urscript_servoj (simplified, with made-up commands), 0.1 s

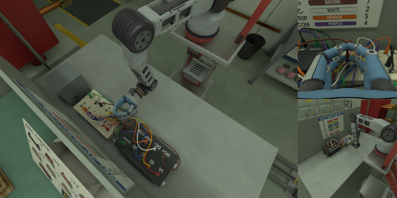R joints 11 82 115 -11 -107 87, 751 -67 123, 100 0 1, 0 -100 0, 0, tips 18 -5 143, 18 5 142, -18 10 144, -18 -11 144. Torso joints 591. Base. Camera 862 221 830, -36 -28 -89, -64 77 1
servoj([0.1909, 1.4279, 2.0059, -0.2000, -1.8641, 1.5148])
rq_move(255)
set_thumb([0.018, -0.005, 0.143])
set_index([0.018, 0.005, 0.142])
set_middle([-0.018, 0.010, 0.144])
set_ring([-0.018, -0.011, 0.144])
set_torso([0.591])
set_base([0.000, 0.000, 0.0000])

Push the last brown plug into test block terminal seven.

servoj([0.1908, 1.4432, 1.9913, -0.1996, -1.8638, 1.5149])
set_thumb([0.018, 0.020, 0.125])
set_index([0.018, -0.030, 0.116])
set_middle([-0.018, -0.030, 0.114])
set_ring([-0.018, 0.031, 0.114])
set_base([0.000, 0.000, -0.0001])
